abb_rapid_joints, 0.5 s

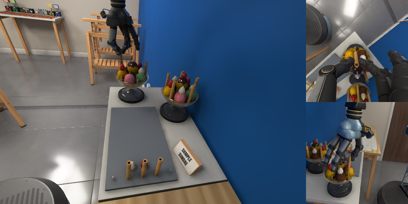R joints -15 36 10 98 -9 44 -1, 715 269 246, 6 2 -100, 86 50 6, 8, tips 0 -18 176, 30 97 175, 0 13 178, -30 96 176. Torso joints 561. Camera 508 -415 462, 44 68 -59, 88 -46 12
MoveAbsJ [-14.8,35.7,10.4,97.5,-9.0,44.1,-0.8], vmax, fine, tool0;
g_MoveTo 7.6;
Set_thumb [0.0,-18.3,175.6];
Set_index [30.3,96.7,175.5];
Set_middle [0.0,12.6,177.9];
Set_ring [-30.3,95.8,175.8];
Set_torso [561.4];

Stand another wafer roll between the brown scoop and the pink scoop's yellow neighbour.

MoveAbsJ [-15.8,38.4,9.4,97.6,-10.1,41.9,0.1], vmax, fine, tool0;
g_MoveTo 0.0;
Set_thumb [0.0,-9.4,172.2];
Set_index [30.3,94.3,176.4];
Set_middle [0.0,-0.7,172.6];
Set_ring [-30.3,94.3,175.8];
